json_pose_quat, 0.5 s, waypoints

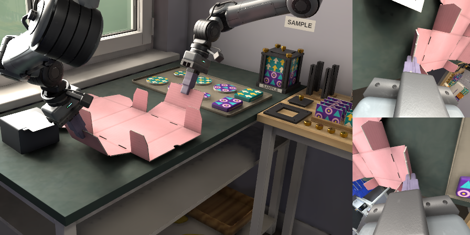R 219 -216 838, 0 45 -89, 1 -89 -45, 2. L 217 218 837, 1 -46 -89, 0 -89 46, 2. Base. Camera -605 844 1330, 58 -71 -40, -76 -64 4
{"right": {"position": [0.219, -0.216, 0.838], "rotation": [0.230, -0.973, -0.002, -0.001], "gripper": 0.002}, "left": {"position": [0.217, 0.218, 0.837], "rotation": [0.236, 0.972, 0.002, 0.004], "gripper": 0.002}, "base": [0.000, 0.000, 0.000]}

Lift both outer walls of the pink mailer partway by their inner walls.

{"right": {"position": [0.218, -0.151, 0.883], "rotation": [0.169, -0.986, -0.001, 0.001], "gripper": 0.001}, "left": {"position": [0.217, 0.154, 0.882], "rotation": [0.168, 0.986, -0.002, 0.001], "gripper": 0.000}}
